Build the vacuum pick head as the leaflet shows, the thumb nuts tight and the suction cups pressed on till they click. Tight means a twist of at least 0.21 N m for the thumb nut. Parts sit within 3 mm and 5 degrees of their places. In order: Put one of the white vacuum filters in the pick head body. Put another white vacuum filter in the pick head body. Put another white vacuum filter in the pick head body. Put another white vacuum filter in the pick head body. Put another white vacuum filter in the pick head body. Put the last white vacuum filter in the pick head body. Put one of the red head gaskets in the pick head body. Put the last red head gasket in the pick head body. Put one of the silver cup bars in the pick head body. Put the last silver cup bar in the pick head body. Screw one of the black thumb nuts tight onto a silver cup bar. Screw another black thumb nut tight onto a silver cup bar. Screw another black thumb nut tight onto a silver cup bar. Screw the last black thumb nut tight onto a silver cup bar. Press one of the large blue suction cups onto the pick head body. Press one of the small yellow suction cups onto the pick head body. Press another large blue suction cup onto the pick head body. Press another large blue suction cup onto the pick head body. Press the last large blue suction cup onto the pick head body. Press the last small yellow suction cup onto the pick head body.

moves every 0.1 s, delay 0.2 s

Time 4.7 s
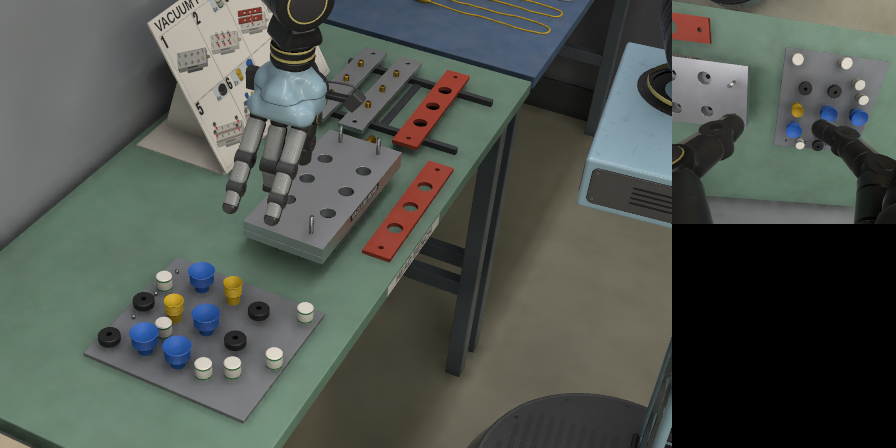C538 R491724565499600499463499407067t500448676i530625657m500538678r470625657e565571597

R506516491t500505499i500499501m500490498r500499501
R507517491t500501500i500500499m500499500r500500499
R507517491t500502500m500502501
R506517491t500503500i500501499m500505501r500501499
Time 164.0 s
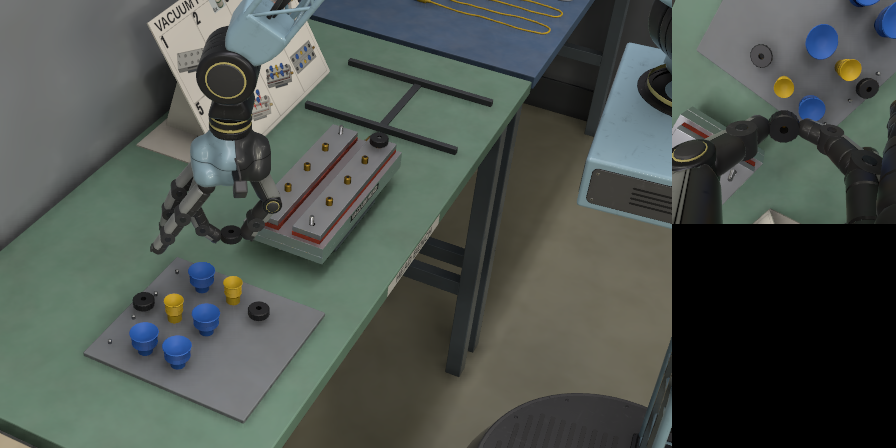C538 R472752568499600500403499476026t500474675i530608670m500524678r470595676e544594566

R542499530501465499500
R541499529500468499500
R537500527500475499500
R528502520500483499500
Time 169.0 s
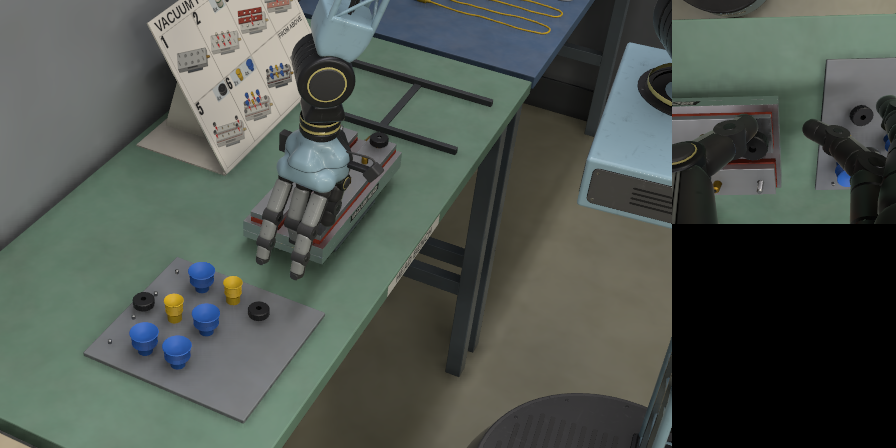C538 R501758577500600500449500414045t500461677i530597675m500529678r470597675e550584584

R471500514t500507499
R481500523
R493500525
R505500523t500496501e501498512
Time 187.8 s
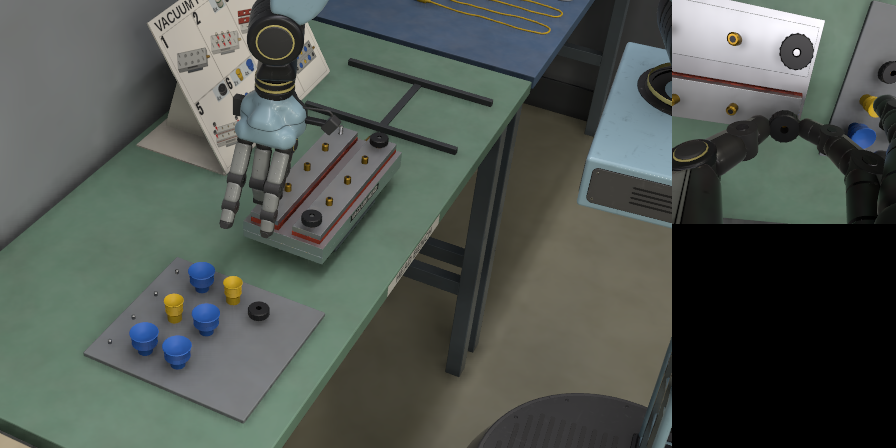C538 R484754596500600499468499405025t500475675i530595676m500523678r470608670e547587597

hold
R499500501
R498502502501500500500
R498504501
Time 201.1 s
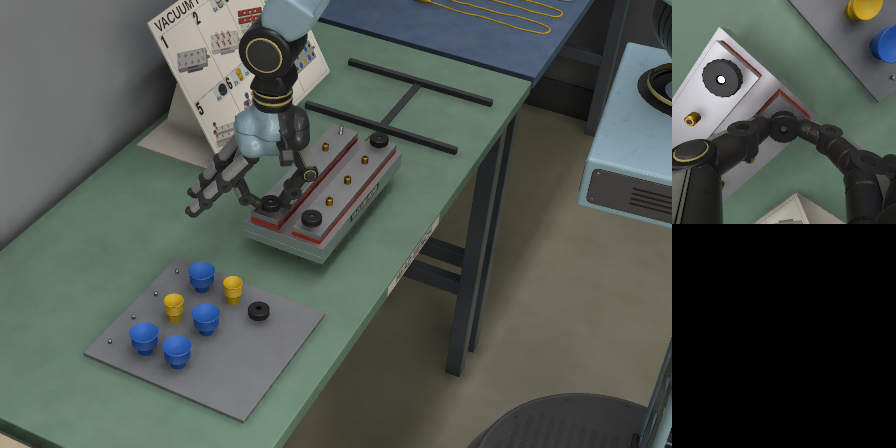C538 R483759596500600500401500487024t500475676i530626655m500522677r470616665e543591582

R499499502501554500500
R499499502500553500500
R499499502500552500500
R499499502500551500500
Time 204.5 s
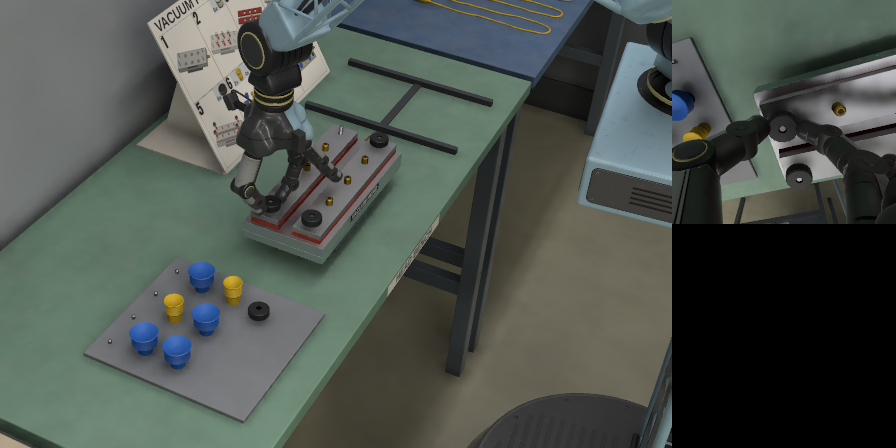C538 R484759596500600501570500571024t500474676i530618663m500521677r470614666e543606542

hold
Rr500505496
hold
Rr500505496
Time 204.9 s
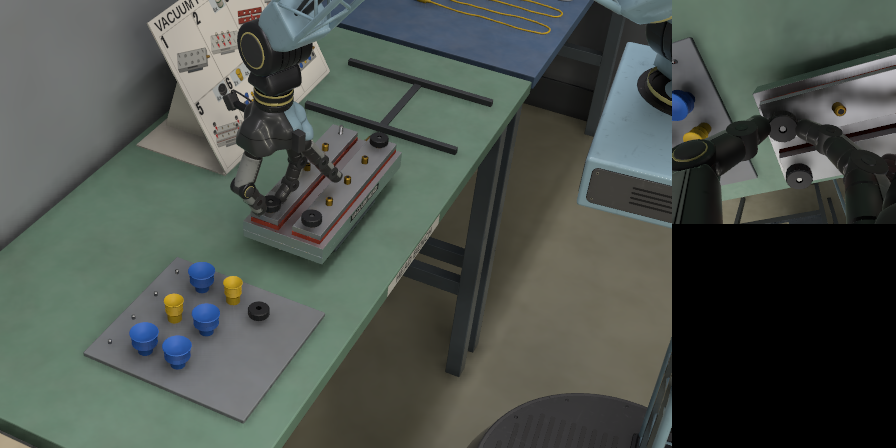C538 R484759596500600501570500571024t500474675i530625657m500521677r470615665e543606542

Rr500505496
hold
hold
hold
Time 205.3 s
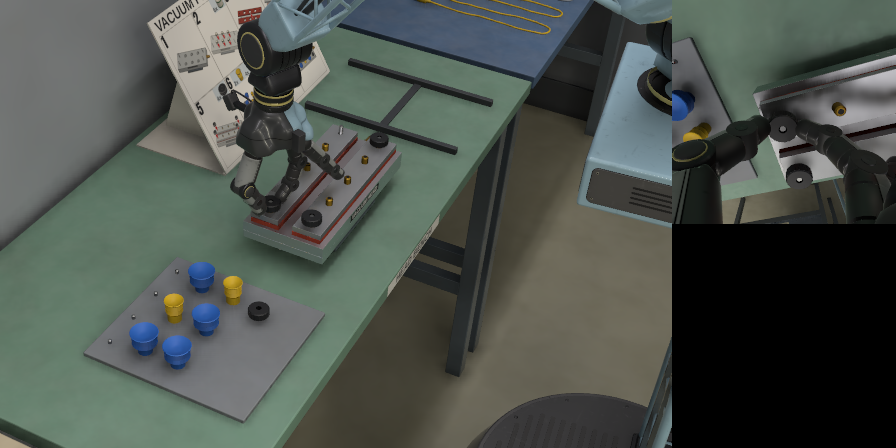C538 R484759596500600501570500571024t500474675i530626656m500521677r470620661e543606542

R501499500499515500500
R501499500499531500500e501510486
R501499500500539500500
R501499500500542500500
R501499500500543500500e501514481
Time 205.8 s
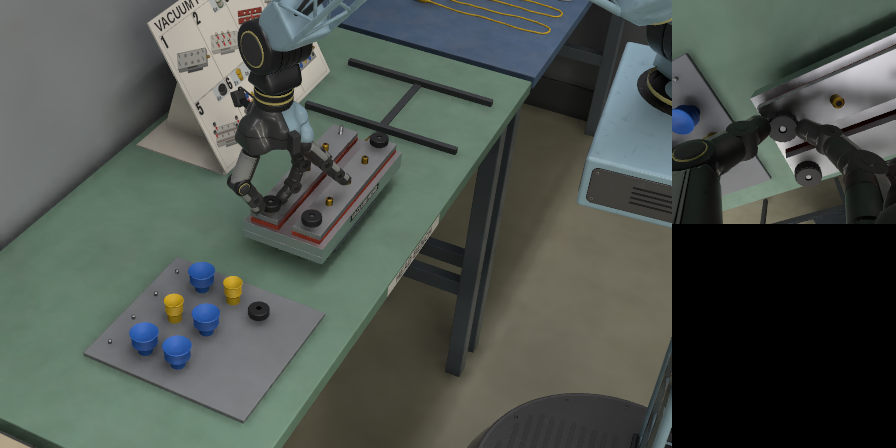C538 R484759596500600500585500553024t500474675i530626656m500521677r470621660e543608540

R501499500500543500500
R501499500500540500500
R501499500500525500500e501509490
R500499500500509500500
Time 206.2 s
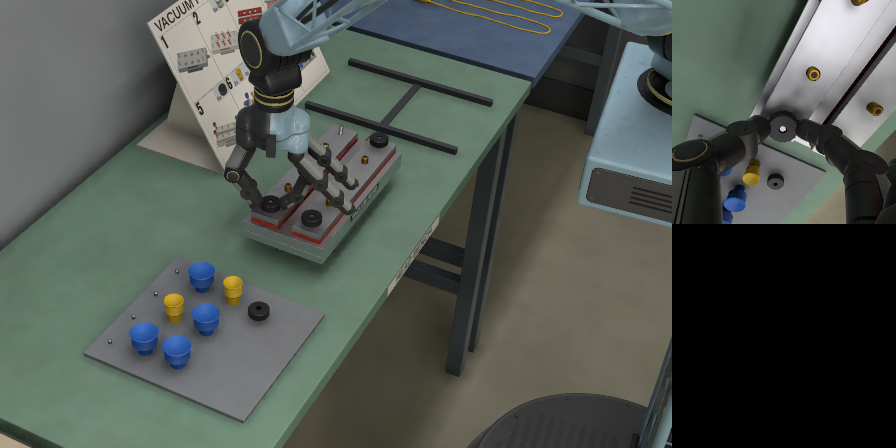C538 R484759596500600500599500483024t500474675i530626656m500521677r470621660e544615530

hold
hold
hold
hold
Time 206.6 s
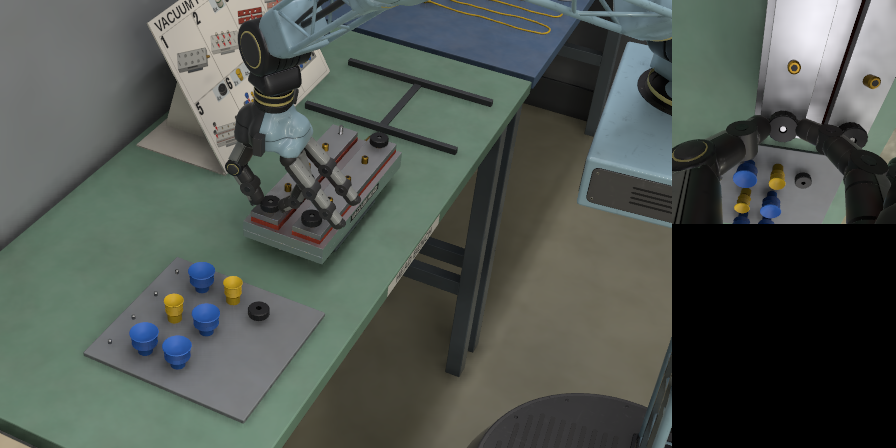C538 R484759596500600500595500468024t500474675i530626656m500522677r470621660e544616529

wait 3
R500498500t500513495m500481492r500503498
R500497500t500501500m500498500r500501500
Rt500499500m500501500r500499500
hold
Rt500499499m500500499
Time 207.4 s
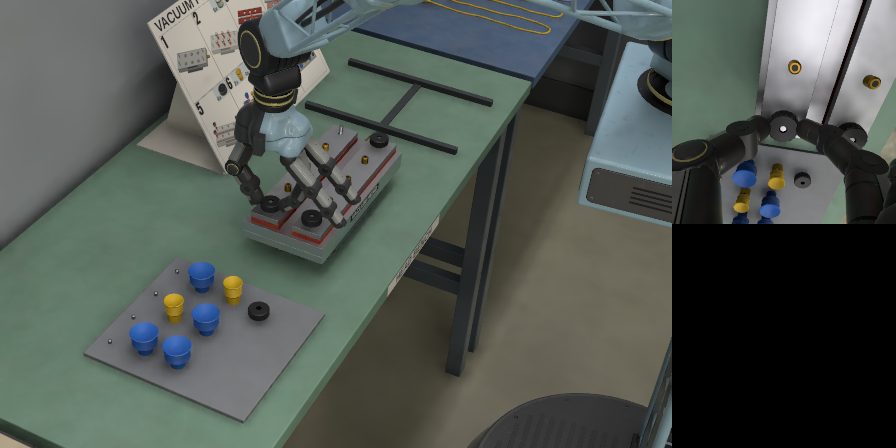C538 R484759596500600500595500468026t500474676i530626656m500523677r470623659e544616529

Rr500504497
Rt500496500m500503500
R501500500t500495500i500499500m500506500r500506495
Ri500499501r500505495
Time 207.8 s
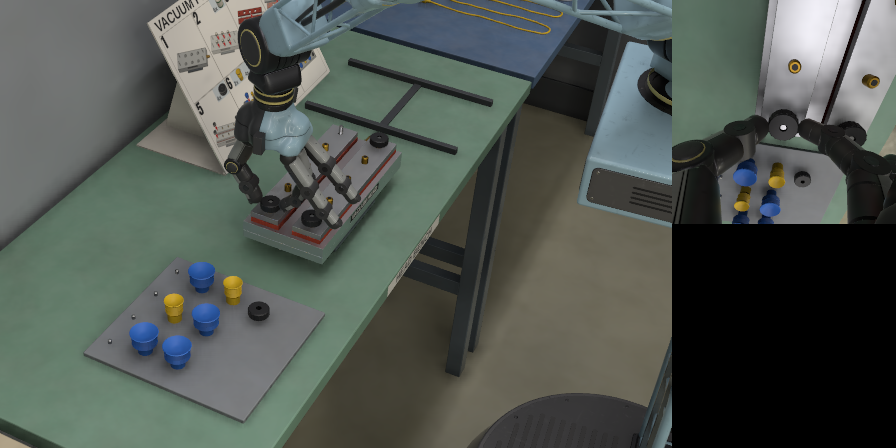C538 R484758596500600500595500468029t500472675i530626656m500524677r470616664e544616529

R500500500500498500500r500504496
R500500500500484500500r500505496
R500500500500467500500m500501501r500505496e499490512
R500499501500459500500r500505496
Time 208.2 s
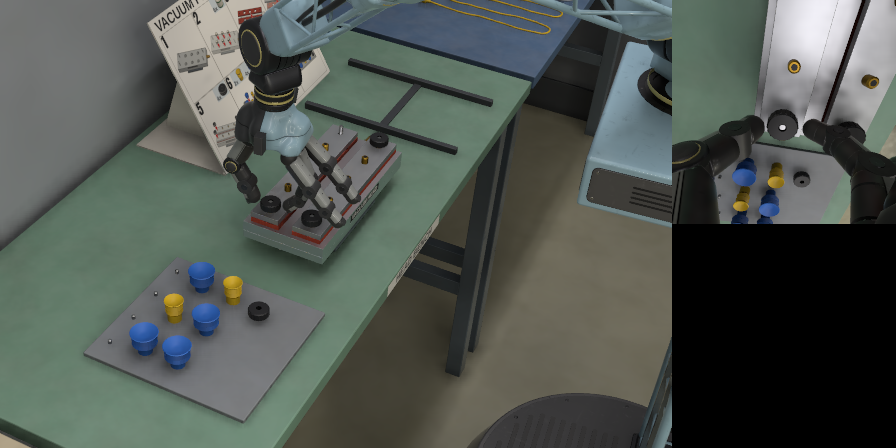C538 R484758596500600500595500470039t500468675i530626656m500530677r470619662e544616529

R501500500500457500500
R500500501500457500500e499486517
R500500501500457500500t500500501
R500500501500457500500
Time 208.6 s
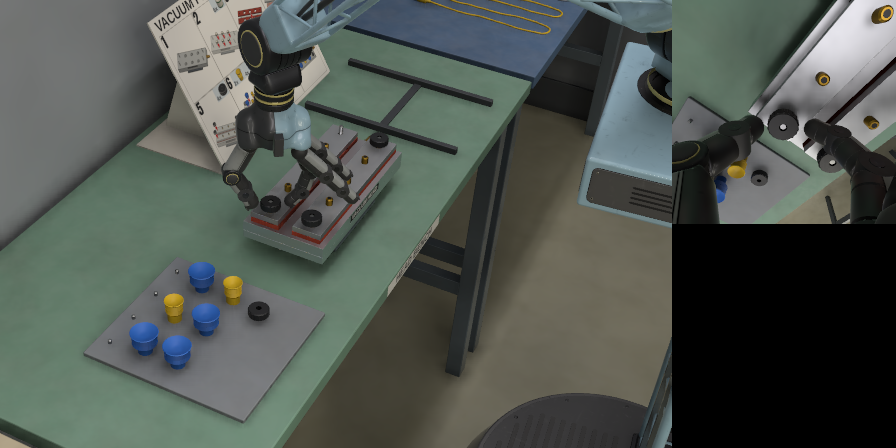C538 R484758596500600500596500526041t500467675i530625657m500531678r470624658e544610536

R500500500500468500500
R500499500500486500500
hold
hold
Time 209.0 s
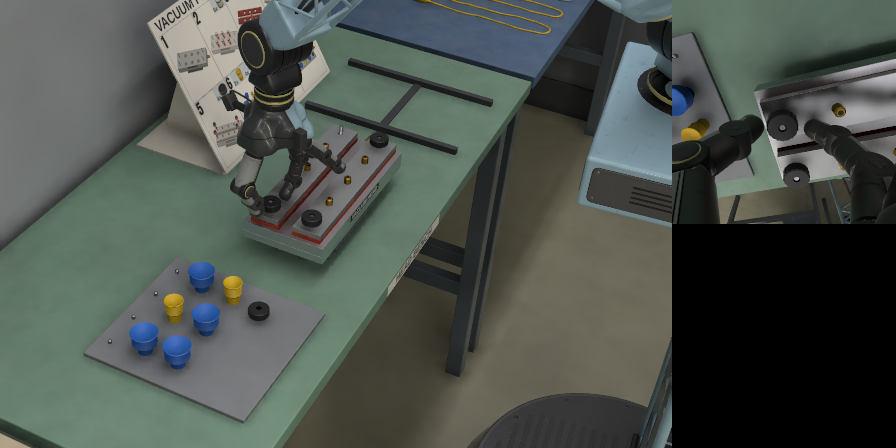C538 R484759596500600500563500578041t500467676i530625657m500531678r470625657e543604544

hold
hold
hold
R500501501
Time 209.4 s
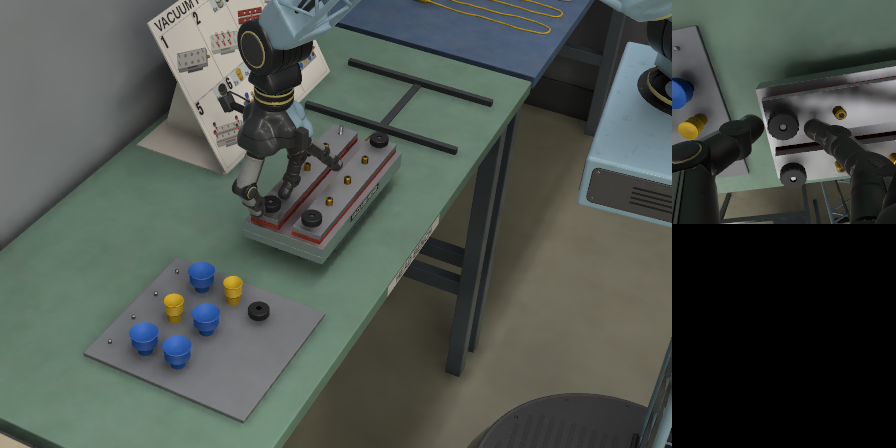C538 R484758596500600500563500578041t500467676i530625657m500531678r470625657e543604544

hold
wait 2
Rt500503500m500497500
Rt500506500m500494500
Rt500509500m500491500
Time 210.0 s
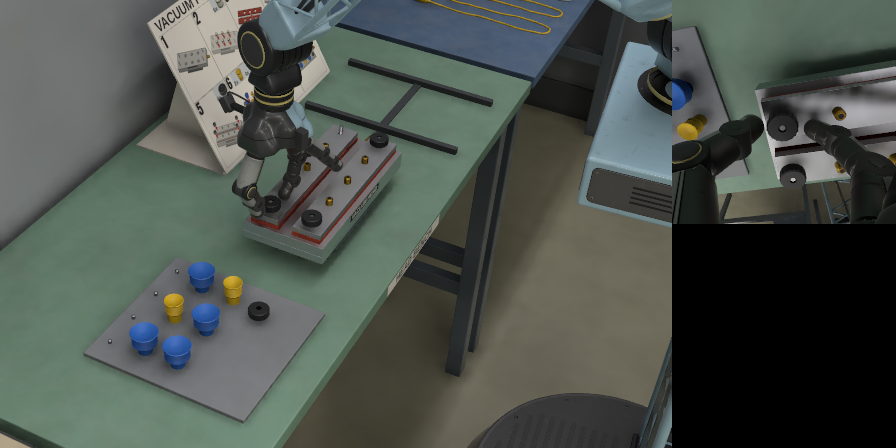C538 R484759596500600500563500578040t500468676i530625657m500530678r470625657e543604544

Rt500511500m500489500
Rt500503499i500499501m500496499r500499501
Rt500509496i500497503m500486494r500496504
Rt500518492i500493506m500473487r500493506
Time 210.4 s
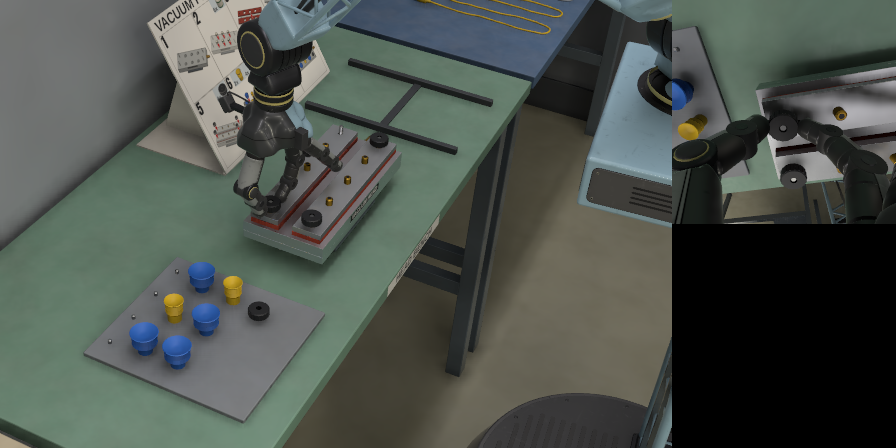C538 R484759596500600500563500578027t500474677i530625657m500523679r470625657e543604544

Rt500523490i500491507m500467484r500492507
Ri500492507m500469485r500491507
Rt500525490i500492506m500466484r500493505
Rt500524490i500492505r500494504
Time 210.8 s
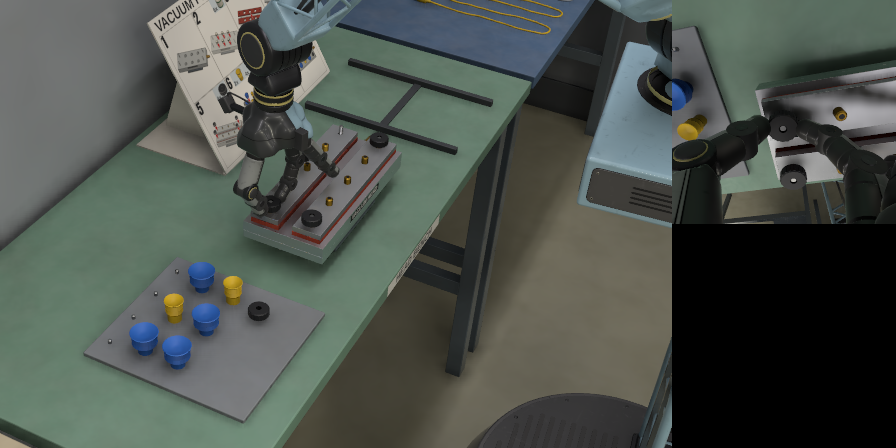C538 R484759596500600500563500578024t500474676i530617663m500522677r470616664e543605544

Ri500492505r500494504
Ri500492505r500494504
Ri500492505r500494503
Ri500492504r500497502
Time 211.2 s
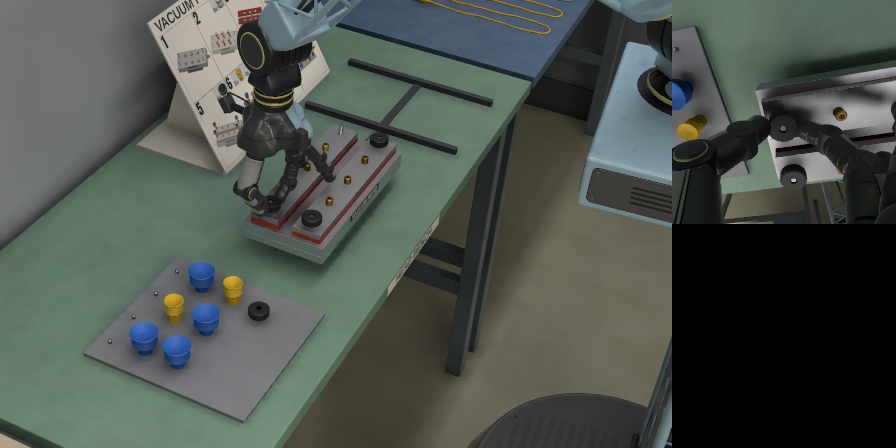C538 R484759596500600500563500578024t500475676i530607671m500522677r470607671e543605544

Ri500510493r500508494
Ri500513491r500513491
Ri500513491r500512491
Ri500513491r500513490
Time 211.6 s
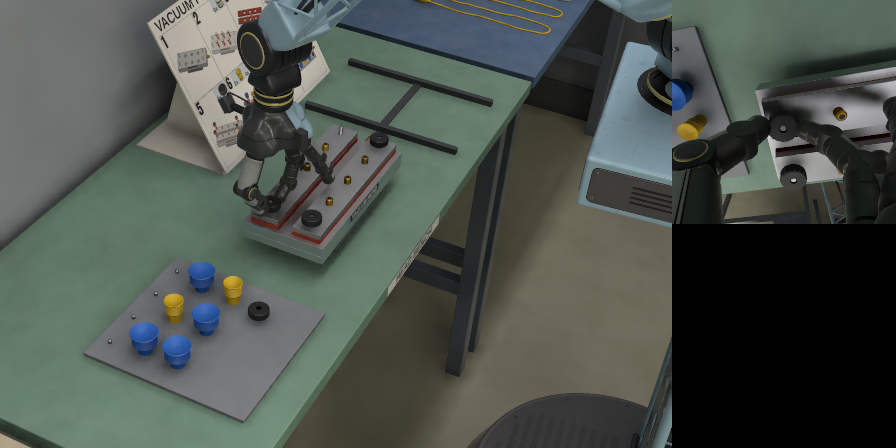C538 R484759596500600500563500578024t500475676i530606670m500522677r470608670e543605544

Ri500510493r500511491
Ri500509493r500508493
Ri500505495
Ri500504496
